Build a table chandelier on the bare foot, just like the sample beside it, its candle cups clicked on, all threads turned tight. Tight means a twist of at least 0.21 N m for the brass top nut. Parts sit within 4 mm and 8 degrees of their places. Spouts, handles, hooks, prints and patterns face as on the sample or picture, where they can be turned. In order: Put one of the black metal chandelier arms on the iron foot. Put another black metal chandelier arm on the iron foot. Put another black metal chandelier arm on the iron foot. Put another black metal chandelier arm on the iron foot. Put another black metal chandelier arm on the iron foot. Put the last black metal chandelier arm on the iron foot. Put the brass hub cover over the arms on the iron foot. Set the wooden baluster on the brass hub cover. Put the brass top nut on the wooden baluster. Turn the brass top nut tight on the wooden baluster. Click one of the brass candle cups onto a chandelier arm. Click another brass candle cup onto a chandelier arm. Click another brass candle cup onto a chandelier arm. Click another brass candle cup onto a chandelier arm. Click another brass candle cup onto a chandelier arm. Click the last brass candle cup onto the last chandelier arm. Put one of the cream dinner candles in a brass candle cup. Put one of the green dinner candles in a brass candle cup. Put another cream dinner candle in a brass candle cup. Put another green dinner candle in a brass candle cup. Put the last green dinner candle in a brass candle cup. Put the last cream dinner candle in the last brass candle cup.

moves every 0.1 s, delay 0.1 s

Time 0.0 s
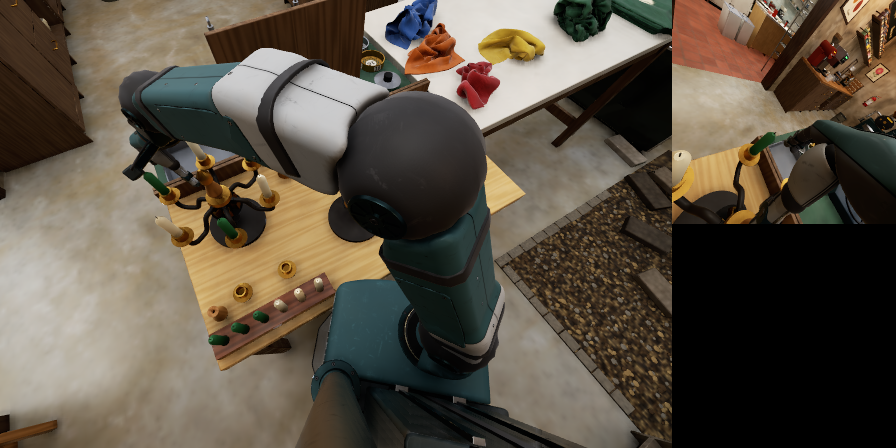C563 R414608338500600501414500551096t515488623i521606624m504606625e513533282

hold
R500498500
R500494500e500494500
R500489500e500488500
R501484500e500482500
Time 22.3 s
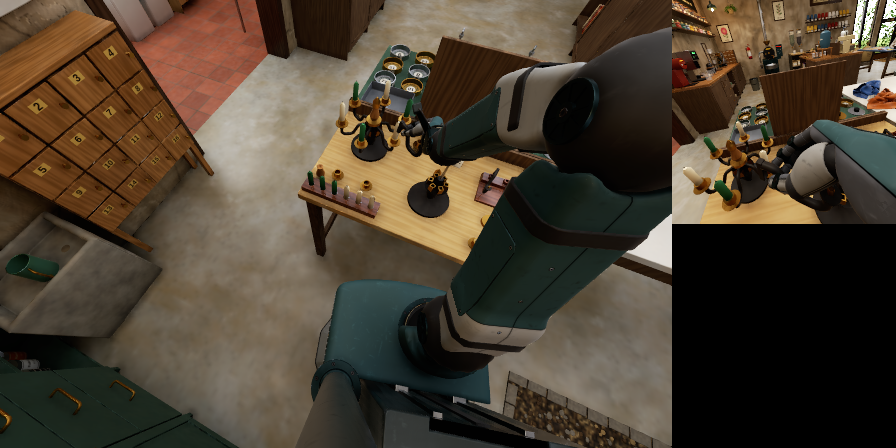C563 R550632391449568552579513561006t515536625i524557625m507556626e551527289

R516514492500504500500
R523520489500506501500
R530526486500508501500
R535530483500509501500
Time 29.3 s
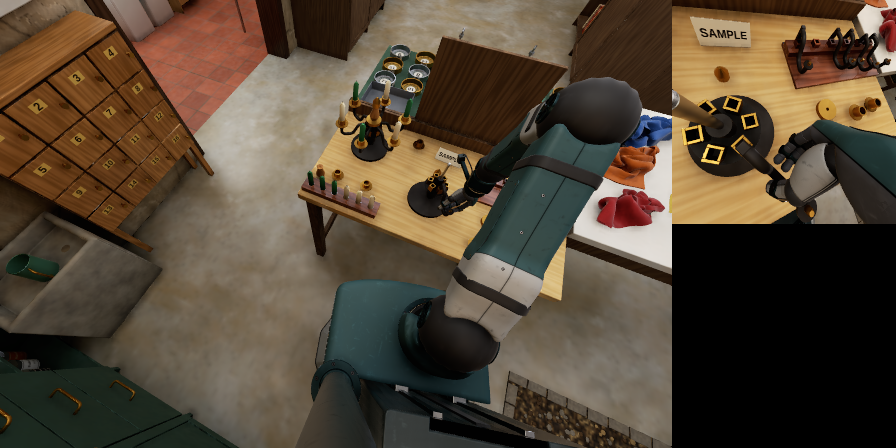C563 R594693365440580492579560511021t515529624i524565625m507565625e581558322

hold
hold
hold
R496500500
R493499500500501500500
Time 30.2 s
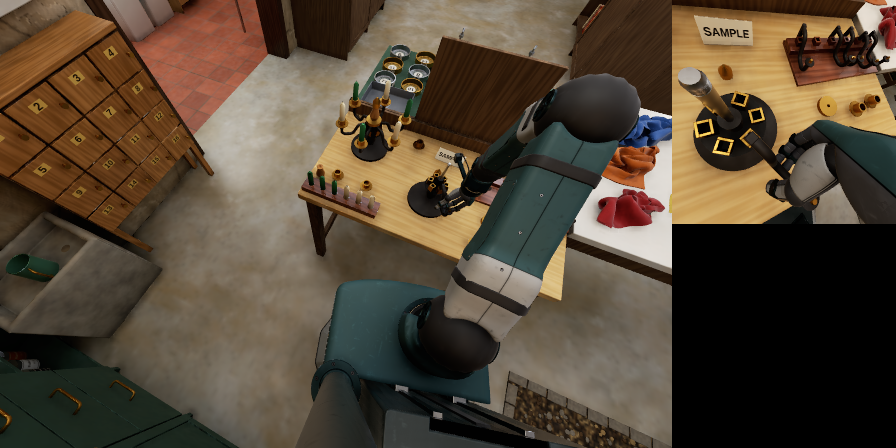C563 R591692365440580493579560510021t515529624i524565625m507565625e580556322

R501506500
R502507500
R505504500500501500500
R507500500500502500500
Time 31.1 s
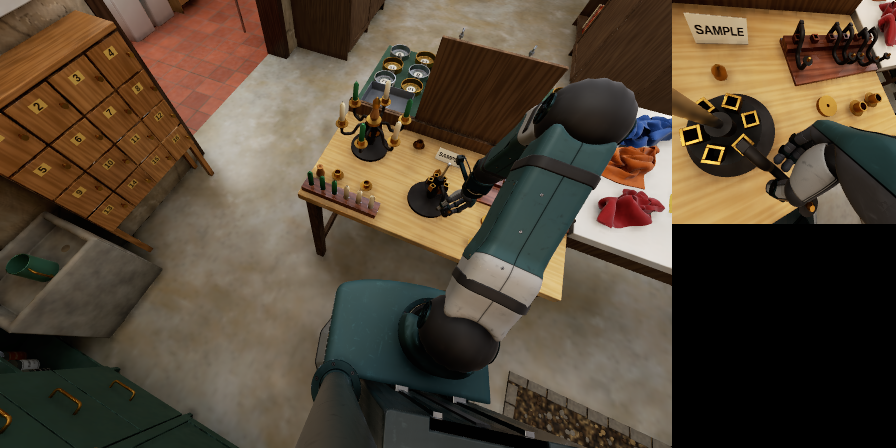C563 R593694365440580494579560509021t515529624i524565625m507565625e581558323

Rt500506500i500496500m500495500
hold
Rt500506500i500496500m500495500
Rt500505500i500496500m500495500
Rt500505500i500496500m500495500
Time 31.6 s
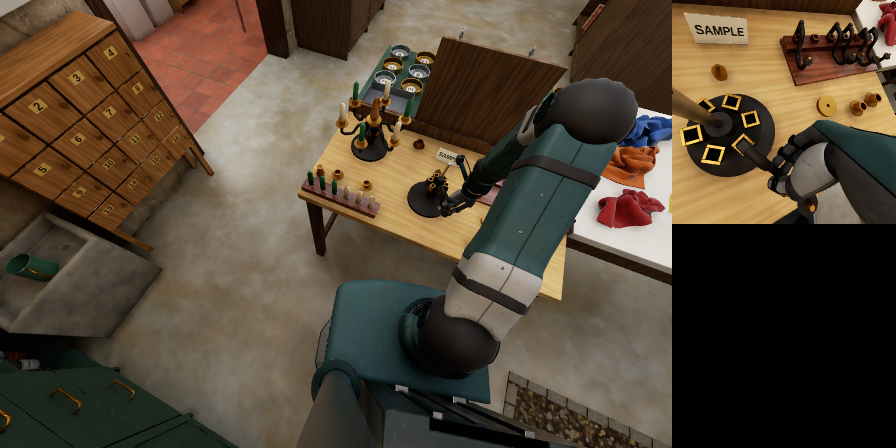C563 R593694365440580494579560509010t515535625i524560625m507559626e581558323

Rt500500499i500496501m499500500
Ri500496500
Rt500507498i499499499m500496498
Rt501515496i499496498m500492497
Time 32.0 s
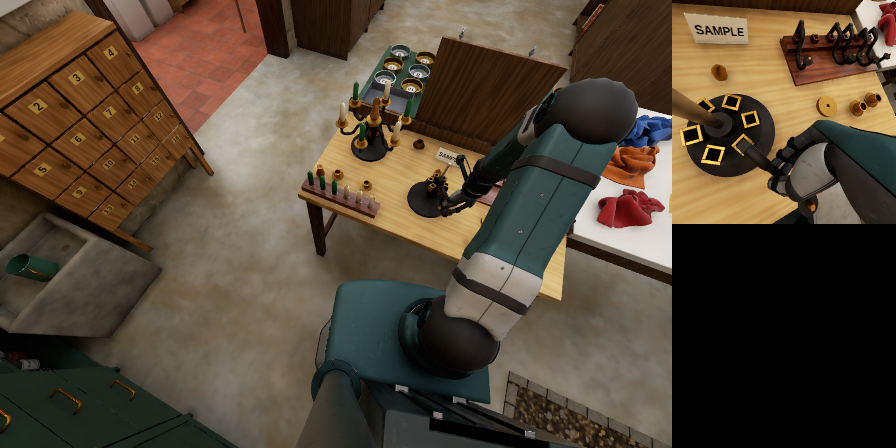C563 R593694365440580494579560509009t515534624i524557626m506559625e581558323

Rt502518495i499495498m500491497
Rt502516495i499494498
hold
Rm499491496
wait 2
R501494500
R501488500t502516495i498493498
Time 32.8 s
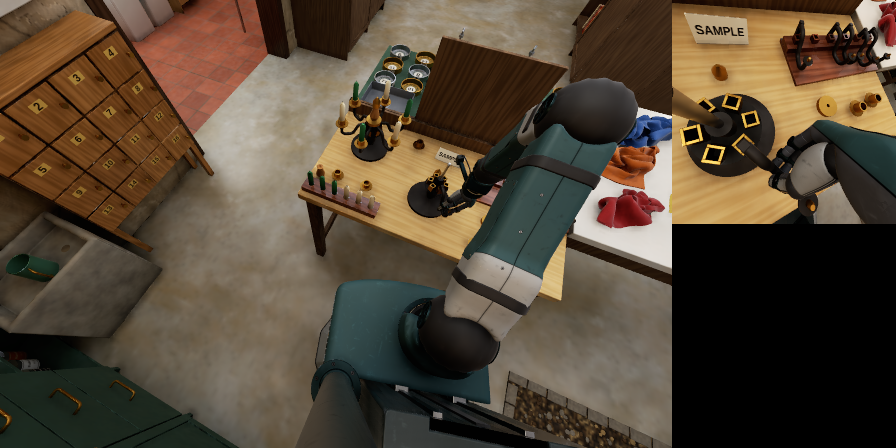C563 R593694365440580494579560509006t515537624i524558625m507558626e581558322

R500481501500498500500t502517494i498493497m499490496
R500476501500494500500t502519493i498491496m499489495
R500472503500485500500t502520492
R500468504500476500500
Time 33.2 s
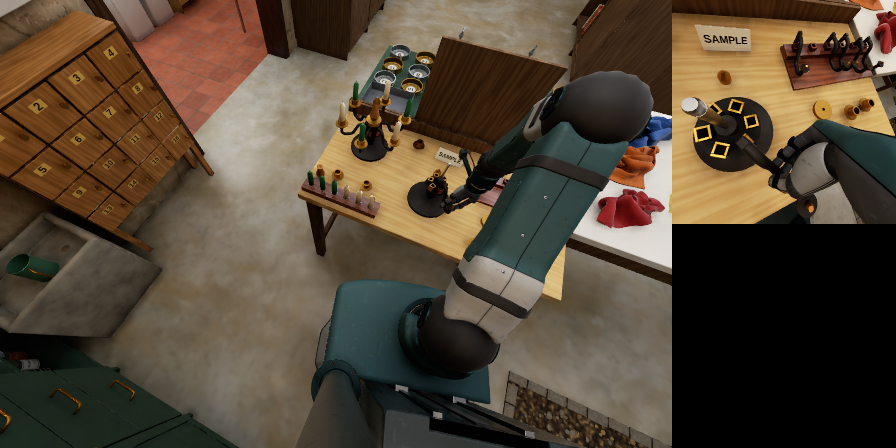C563 R593685365441580489579560514006t516537625i523558625m506557626e579552318

R500465506500470500500
R500463507500466500500
R501463510500465500500
R502465514500465500500
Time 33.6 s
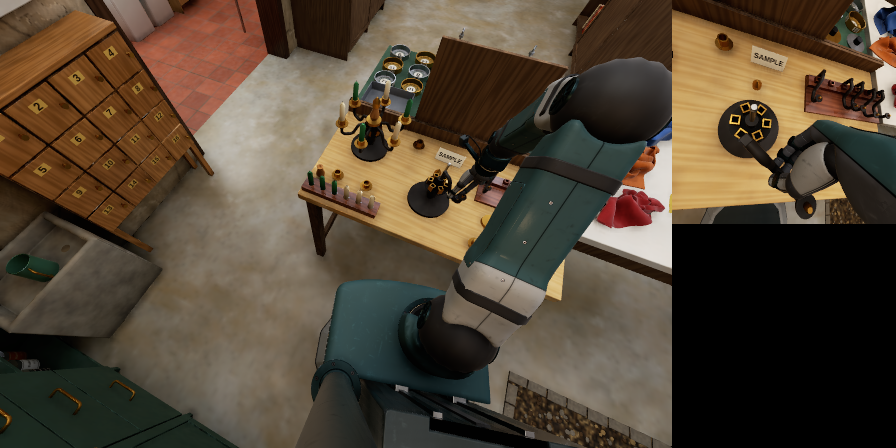C563 R593669367453580464564560549006t516537624i523558625m506557626e575545313

R503469519500466499500
R505475525500466499500
R507485530500465499500
R506494534500465499500
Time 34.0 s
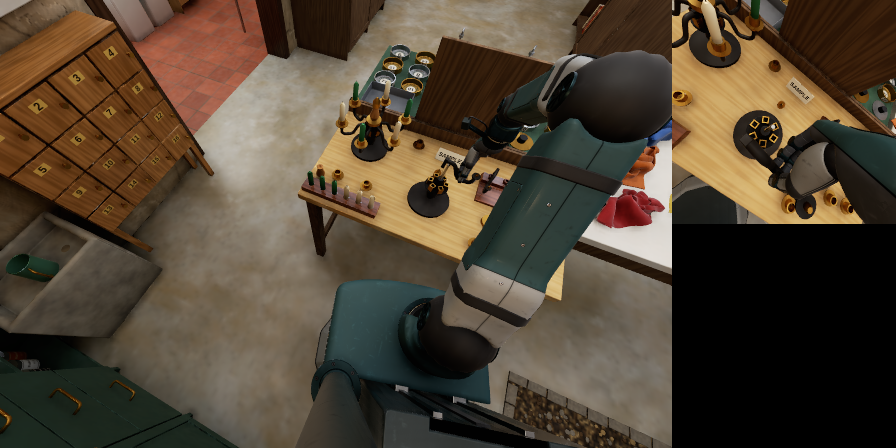C563 R596657376478581446531559575006t516537624i523558625m506557626e573547316

R502497535500466499500
R498498534500466499500
R493499532500466499500
R489499530500466499500
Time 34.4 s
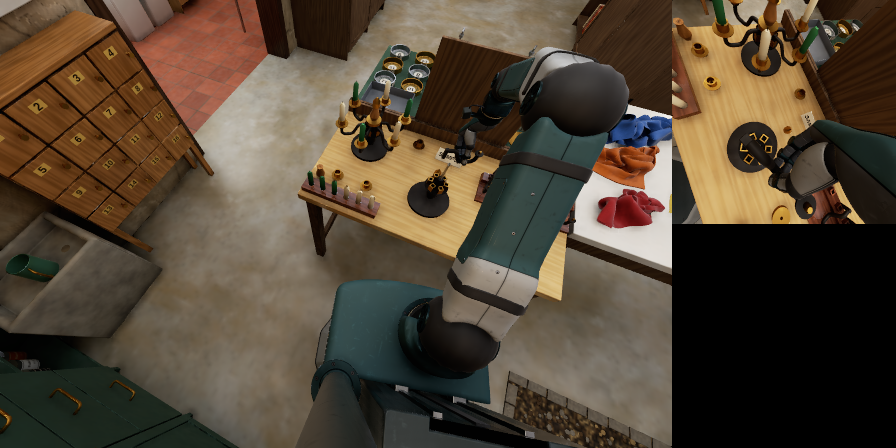C563 R597656390509581442489559580006t516537624i523558625m506557626e572557325

R484500529501465499500
R481502526501465499500t500519493
R482511522500466499500
R485520518500466499500
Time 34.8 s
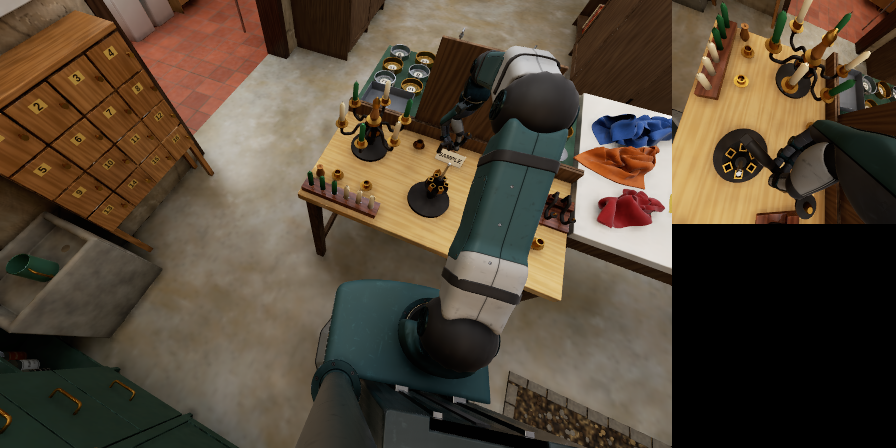C563 R591656403538581455451559564006t516537624i523558625m506557626e567564332

R488528514500465499500
R491533509501465499500
R494535504501466499500
R496536501501467499500
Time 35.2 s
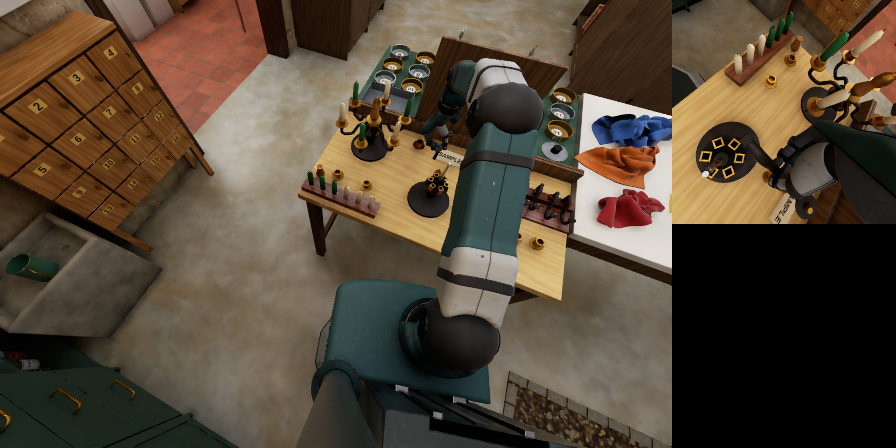C563 R587667409555580477428560536006t516537624i523558625m506557626e565570336

R497534499500469499500
R498529499500474499500
R499521499500483499500
R500513499501491500500
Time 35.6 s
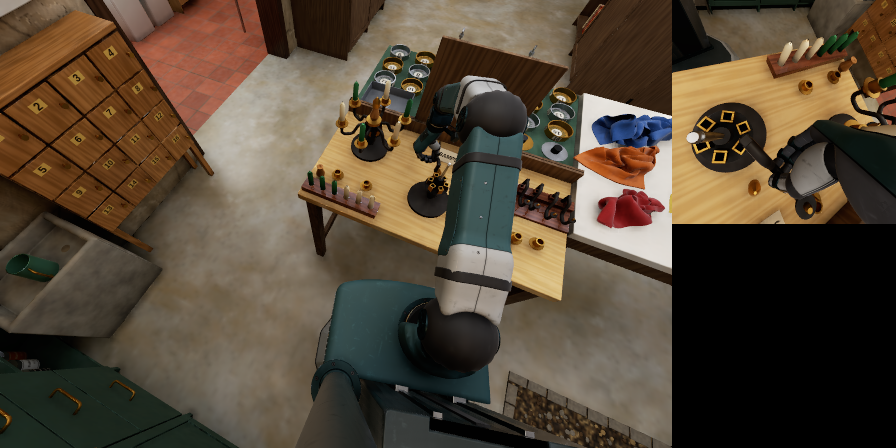C563 R586683410561579506421561498006t516537624i523558625m506557626e563576339

R501506499
R501501499500499500500t500519493i499491497m499489494
hold
hold
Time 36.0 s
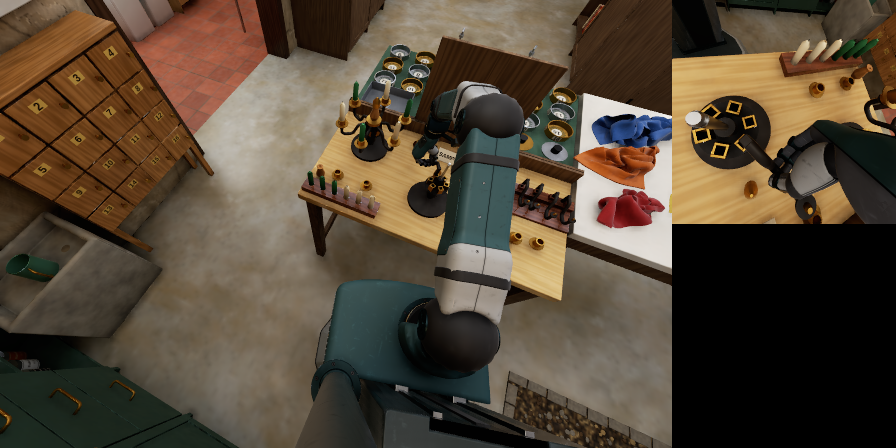C563 R586686410560579510421561494006t516537625i524558625m506557625e564576339

hold
hold
hold
R500501500499499500500
R500502500497498500500
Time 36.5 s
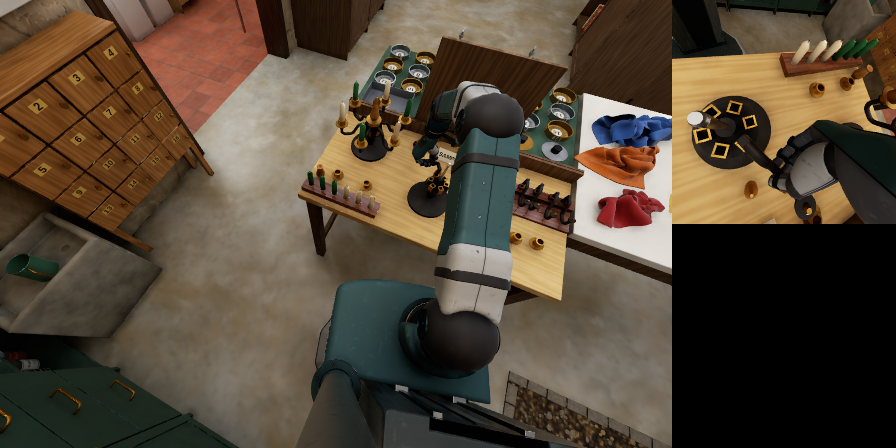C563 R586686410560579510421561493006t516537625i524558625m506557625e564576339

R500503500496496501500
R500503500496495501500
R500505500
R500506500499499500500
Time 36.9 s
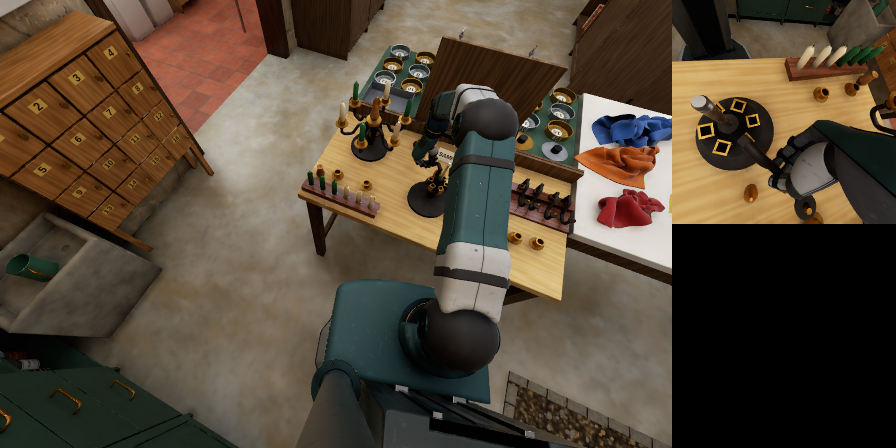C563 R586688410559580509421560486006t516537625i524558625m506557625e564580340

hold
R500501500
hold
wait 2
R500504500
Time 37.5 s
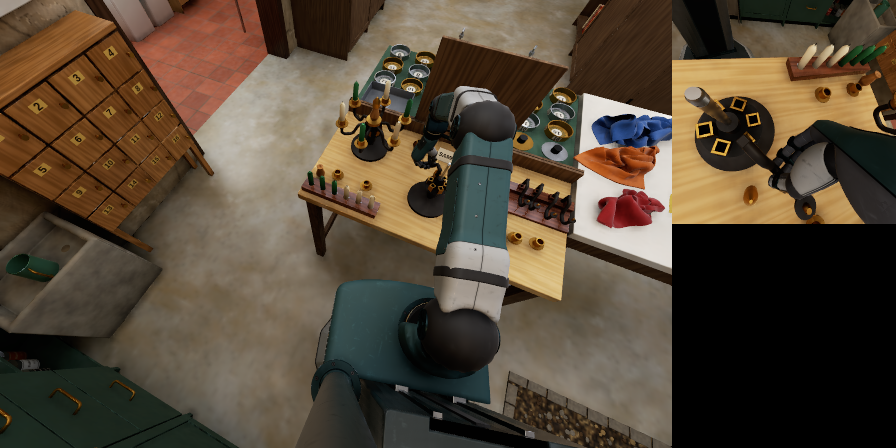C563 R586689410559580509421560485006t516537625i524558625m506557625e564581340

R500508500
R500510500
R500510500
hold
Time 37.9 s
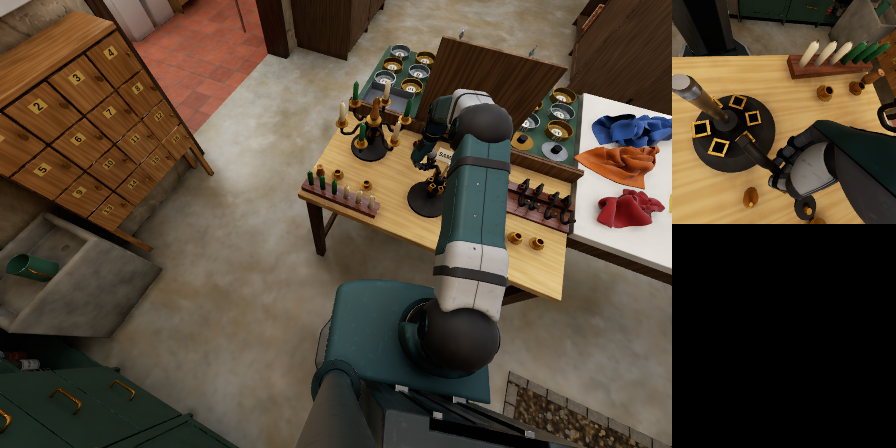C563 R586692410559580509421560485006t516537625i524558625m506557625e564584341

R500502500
R500500500
hold
Rt499515495i499494498m500492497
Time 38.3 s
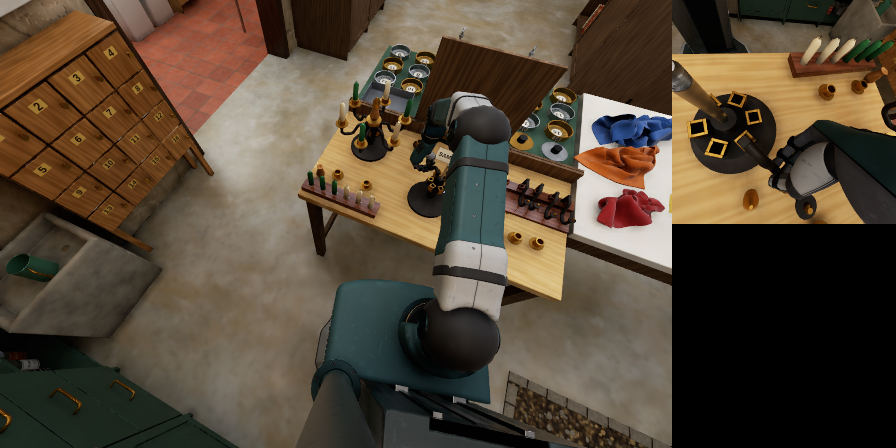C563 R586693410559580509421560485006t515537625i524558625m506557625e564584341

R500500500t500505499i500498500m500497499
R500501500t500499500i500501500m500501500
R500500500t500497500i500503500m500503500
R500498500t500495499i500505499m500505499
R500493500t500491499i500509499m500509499
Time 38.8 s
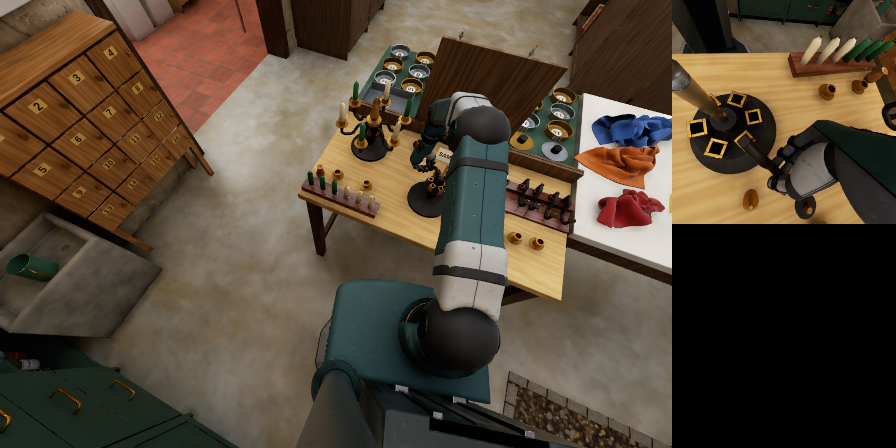C563 R586693410559580509421560485012t515533625i524561625m506561625e564584341

R500486500t500493500i500507500m500506500
R501474499t500496500i500503500
R502462500
R505453500i500499500
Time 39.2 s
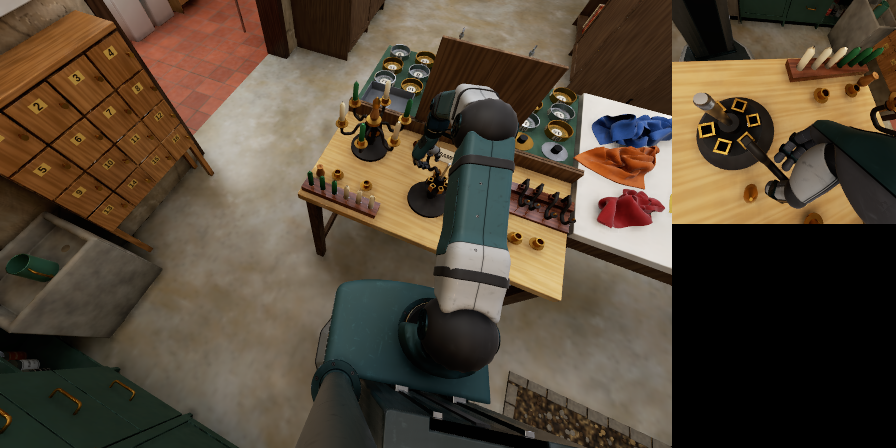C563 R587682410559580509421560485025t515527624i524567625m506567625e564577339

R507450499500503500500
R509458500502511500500
R509470501503519499500
R509479501505525499500
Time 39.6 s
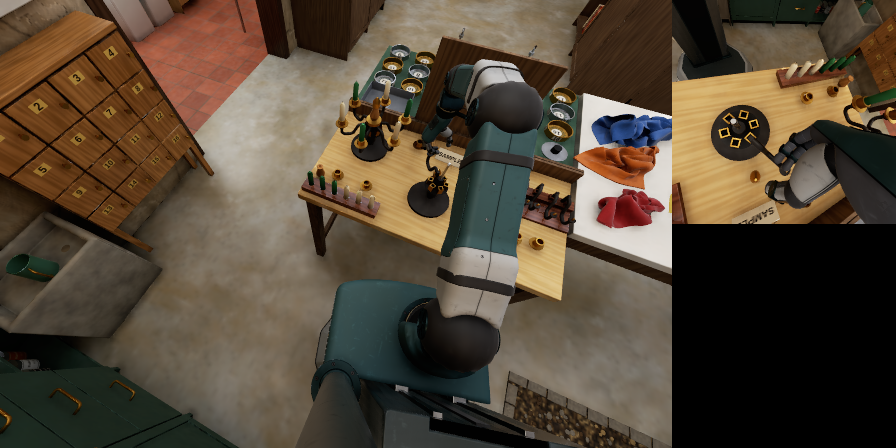C563 R590665410560580504420560496025t515527624i524566625m506567625e564568335

R510484501506527500500
R511487500506527500500
R512487501506528501500
R513489501506528501500
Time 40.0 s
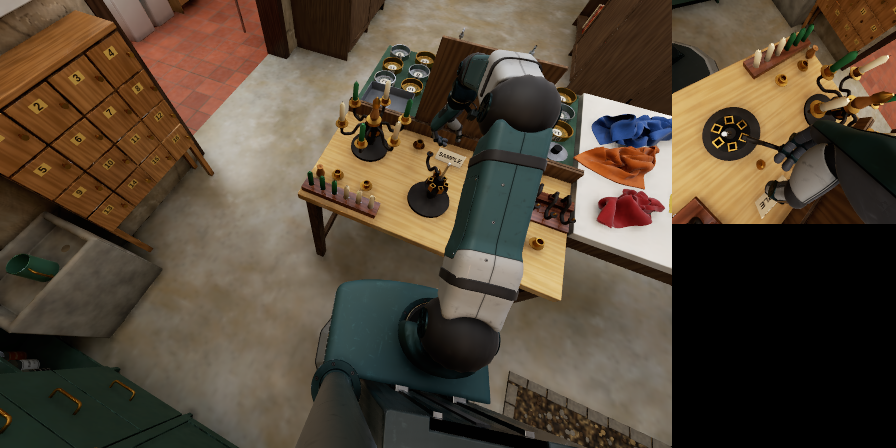C563 R595658410557580484428559537025t515527624i524566625m506567625e567563332

R515490501507527501500
R516492500507527502500
R516493500507528502500
R517496500507527503500
